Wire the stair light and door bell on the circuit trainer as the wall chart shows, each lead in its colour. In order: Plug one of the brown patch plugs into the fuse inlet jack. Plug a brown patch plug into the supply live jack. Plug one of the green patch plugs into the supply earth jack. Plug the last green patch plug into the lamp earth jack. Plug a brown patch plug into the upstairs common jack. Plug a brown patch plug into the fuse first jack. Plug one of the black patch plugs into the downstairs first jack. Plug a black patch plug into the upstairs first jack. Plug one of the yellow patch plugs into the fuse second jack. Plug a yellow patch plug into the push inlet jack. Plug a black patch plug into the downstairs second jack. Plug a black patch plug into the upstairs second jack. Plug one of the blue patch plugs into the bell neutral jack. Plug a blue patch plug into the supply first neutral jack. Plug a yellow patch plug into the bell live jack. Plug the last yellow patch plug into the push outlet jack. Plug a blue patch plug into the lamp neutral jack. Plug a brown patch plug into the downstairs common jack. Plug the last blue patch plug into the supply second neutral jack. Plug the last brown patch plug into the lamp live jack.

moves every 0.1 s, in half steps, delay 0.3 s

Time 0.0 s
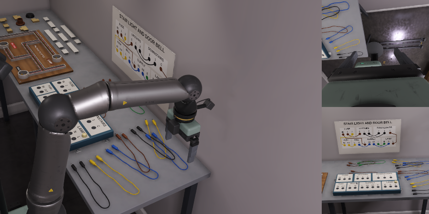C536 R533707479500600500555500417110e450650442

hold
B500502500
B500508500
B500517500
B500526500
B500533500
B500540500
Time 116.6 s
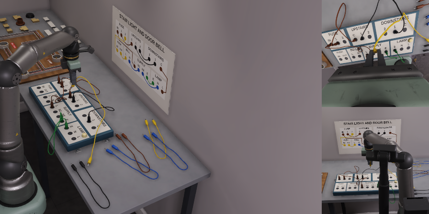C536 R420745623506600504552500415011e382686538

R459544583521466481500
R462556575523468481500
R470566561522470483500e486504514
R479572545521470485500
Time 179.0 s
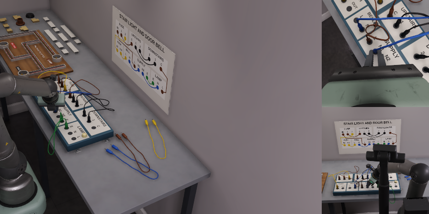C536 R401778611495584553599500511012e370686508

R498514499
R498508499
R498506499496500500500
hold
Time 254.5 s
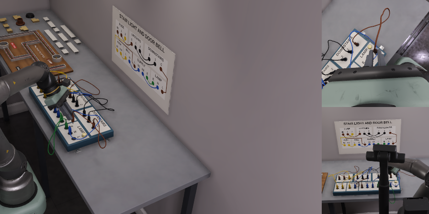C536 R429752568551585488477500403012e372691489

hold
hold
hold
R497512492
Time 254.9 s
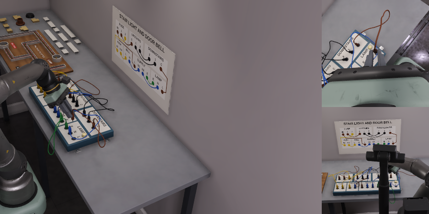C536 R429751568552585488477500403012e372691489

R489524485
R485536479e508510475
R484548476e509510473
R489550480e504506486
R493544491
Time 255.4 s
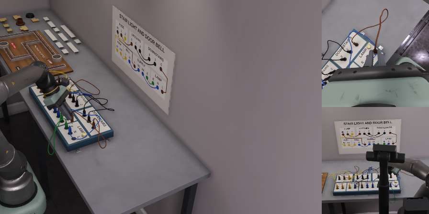C536 R427756565552585488477500403012e373693486

R499542497
R500540500
R500538500
R501536503
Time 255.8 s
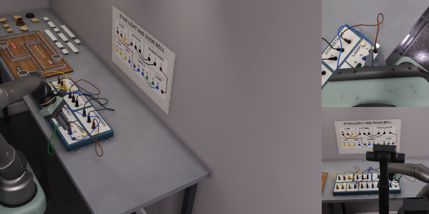C536 R426765562552585488477500403012e373693485

R511524515
R520512530
R525504539
R526502537
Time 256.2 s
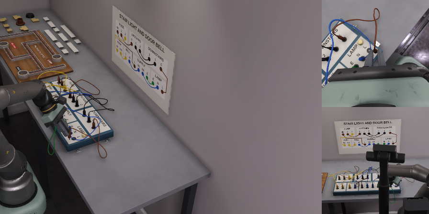C536 R426773563552585488477500403012e373691490

R515500521
R503498503
R492496488
R488496482
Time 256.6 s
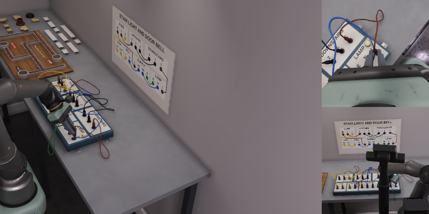C536 R432774571551585487476500403012e375688500

R490498487
hold
hold
hold
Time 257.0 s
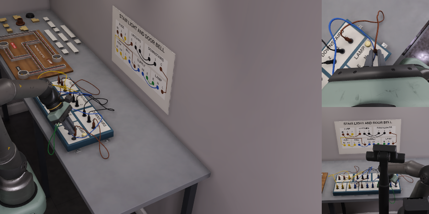C536 R430774568552585488477500403012e374689496

hold
R503500508
R506500516
R507500525
R507500529
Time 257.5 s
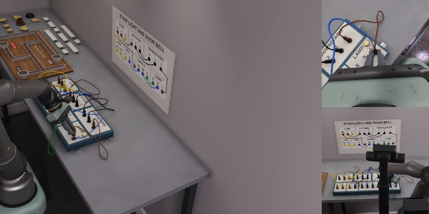C536 R430774569552585488477500403012e374689497

R508500527
R508500523
R505500513
R501500503
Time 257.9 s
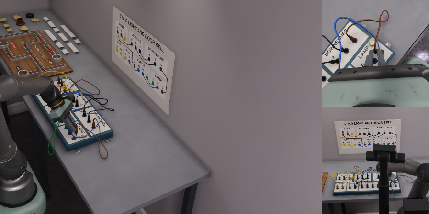C536 R432774575551585488476500403012e375687503

R496498488
R492498477e503506473
R490500472
R491500470
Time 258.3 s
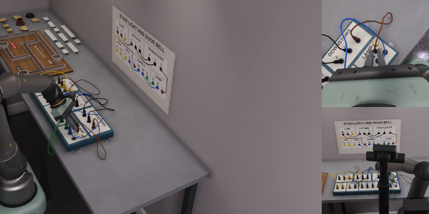C536 R432774574552585488477500403012e375687504

R493498475
R496498483
R497500492
hold
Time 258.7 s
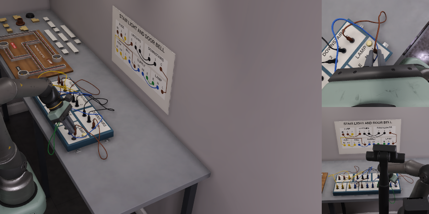C536 R430773569552585488477500403012e375689497

R500500500
hold
hold
R501500492
R501502481
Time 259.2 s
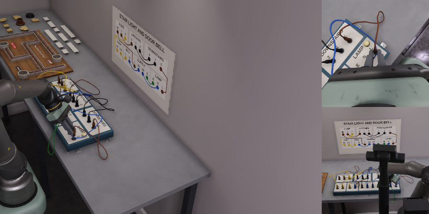C536 R430773568552585488477500403012e375689495

R501502466
R503500456
R500498454
R493496460e502522449
R478496475e511520459
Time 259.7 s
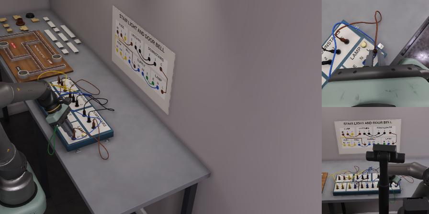C536 R430774563552585488477500403012e373692488

R466498492
R461500510
R463500521
R475500529
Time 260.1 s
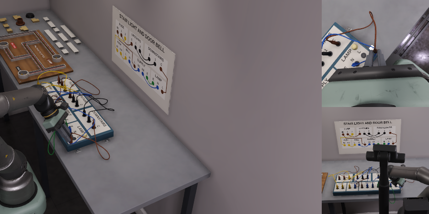C536 R427773556552585488477500403012e373696480

R489500532
R513500531
R532502527
R538502523
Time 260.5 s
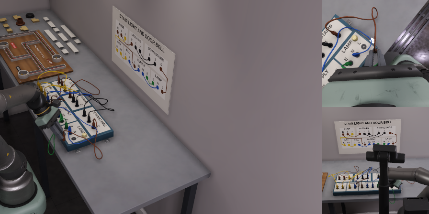C536 R420773561552585488476500403012e374693485

R535502519
R526500515
R517500511
hold
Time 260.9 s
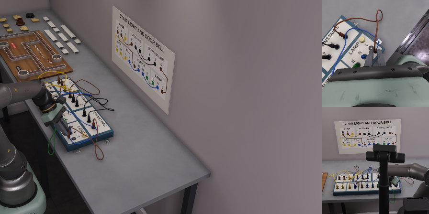C536 R427773566551585488476500403012e374690493

hold
hold
hold
hold
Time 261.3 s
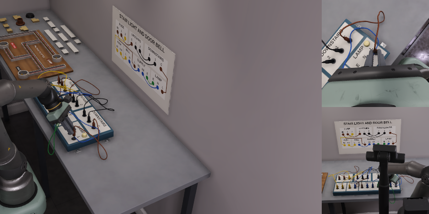C536 R430773568551585488477500403012e375689495

R500492500e507502494
R500482500
R500478500
R500480500
hold
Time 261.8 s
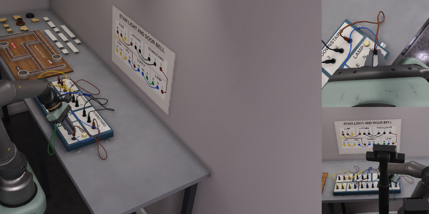C536 R430772568551585488477500403012e375690494

R500496500
hold
hold
hold
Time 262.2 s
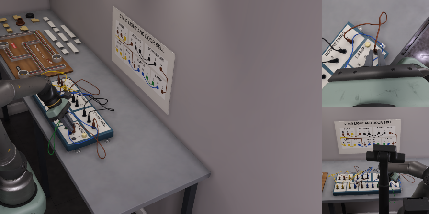C536 R430769568551585488477500403012e375690493

hold
hold
R500514500
R500524500
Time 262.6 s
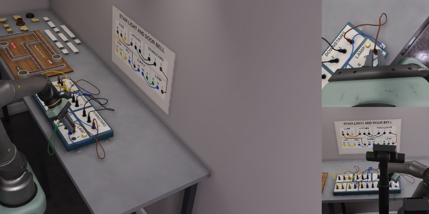C536 R430769568552585488477500403012e375690493

R500522500
R498518499
R500518500
R500518500
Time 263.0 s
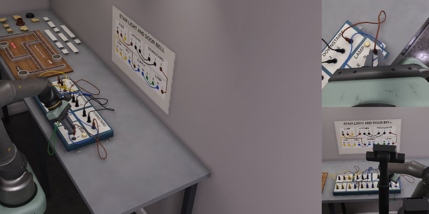C536 R430773568552585488476500403012e375690495

R500516500
R500518500
R500526500
R500530500
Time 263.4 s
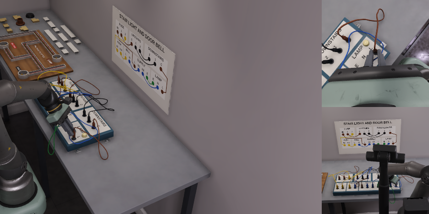C536 R430776568552585488476500403012e375689496

R500530500
R502522501
R503514499
R503506499
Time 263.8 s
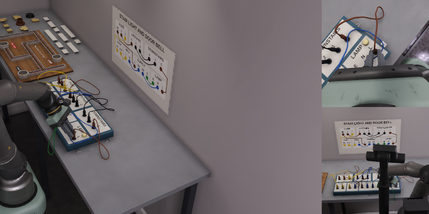C536 R429778568553584488476501403012e375688498

R503504499
hold
hold
R500500500500500500500
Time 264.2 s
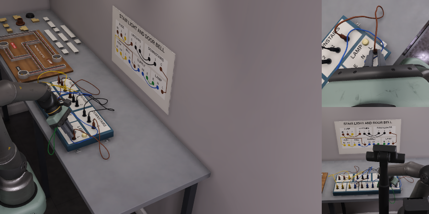C536 R429778568552585488477501403012e375689497

hold
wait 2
R500500500500500500514
hold
hold
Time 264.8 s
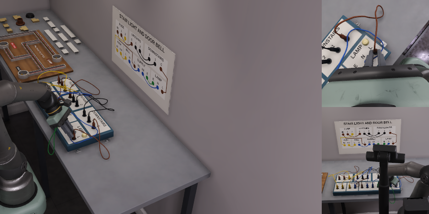C536 R429778568552585488477501403012e375689497

hold
R498498506
R492488508497500501500
R485472509
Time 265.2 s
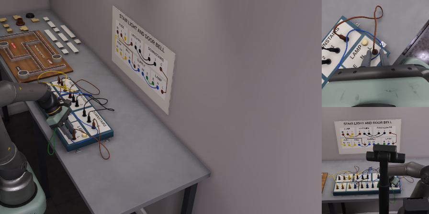C536 R429778567552585488476501403025e375689496

R476448510500500504500
R473426508504500510500
R478412506506500518500
R485404505505500524500e511510474
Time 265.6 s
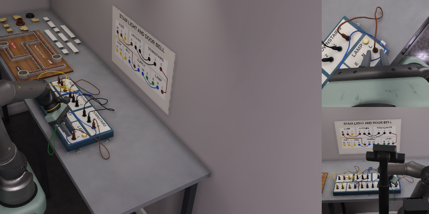C536 R426771569550586488476500403026e374690494

R488402504504500526500e515506485
R488414502505500524500
R490436502504500517500
R495462502502500512500
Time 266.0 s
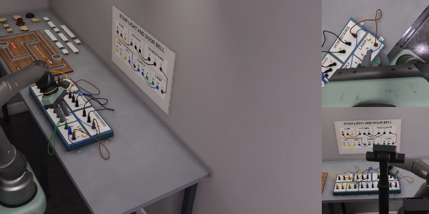C536 R422751570536593492477500403026e376692488

R497482501
hold
hold
hold
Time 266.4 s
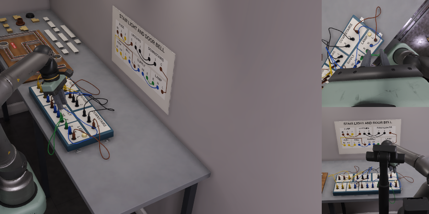C536 R421741570526596494477500403026e376692488

hold
hold
hold
hold
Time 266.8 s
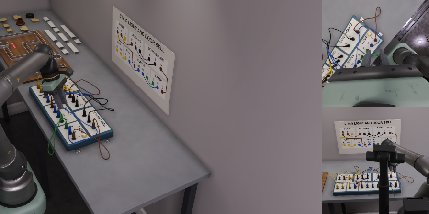C536 R421741570527596494477500403026e376692488

hold
hold
hold
hold
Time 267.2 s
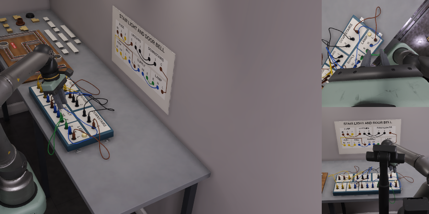C536 R421741570527596494477500403026e376692488

done
